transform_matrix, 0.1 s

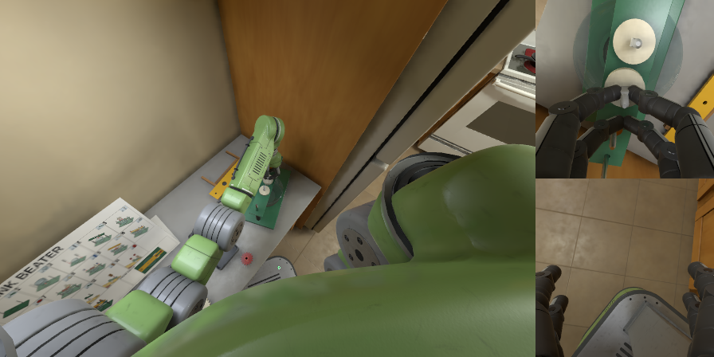R -171 -261 566, -40 -25 -88, -64 76 8, 126, tips 18 -74 147, 18 74 147, -18 74 147, -18 -74 147. L 466 -162 1013, 0 1 -100, 45 89 1, 2, tips 19 9 146, 18 -10 146, -18 -6 146, -18 4 146. Base. Head -20 60. Camera 94 -25 1660, 47 -17 -87, -34 -94 0
right matrix: -0.650 -0.644 -0.403 -0.171 -0.601 0.760 -0.247 -0.261 0.466 0.081 -0.881 0.566; gripper: 0.126; thumb: 0.018 -0.074 0.147; index: 0.018 0.074 0.147; middle: -0.018 0.074 0.147; ring: -0.018 -0.074 0.147
left matrix: -0.895 0.446 -0.001 0.466 0.446 0.895 0.011 -0.162 0.005 0.009 -1.000 1.013; gripper: 0.002; thumb: 0.019 0.009 0.146; index: 0.018 -0.010 0.146; middle: -0.018 -0.006 0.146; ring: -0.018 0.004 0.146
base: 0.000 0.000 0.000
head: -0.348 1.048

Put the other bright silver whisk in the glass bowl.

right matrix: -0.650 -0.644 -0.403 -0.171 -0.600 0.761 -0.249 -0.261 0.467 0.080 -0.881 0.566
left matrix: -0.895 0.446 0.005 0.465 0.446 0.895 0.000 -0.161 -0.004 0.002 -1.000 1.000; gripper: 0.000; thumb: 0.019 -0.006 0.139; index: 0.018 0.012 0.135; middle: -0.018 0.014 0.135; ring: -0.018 -0.016 0.135
